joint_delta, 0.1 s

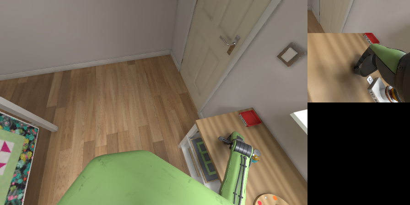R joints 2 11 84 -50 18, 495 -256 17, 0 0 -100, 97 -26 0, 3, tips 15 33 124, 16 59 126, 6 44 69, -10 41 62. Torso joints 870. Base. Camera 108 34 789, 44 26 -86, 51 -86 0

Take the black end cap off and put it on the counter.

R500500498501500502t500498500i500502500m500500500r500500500 B500500500
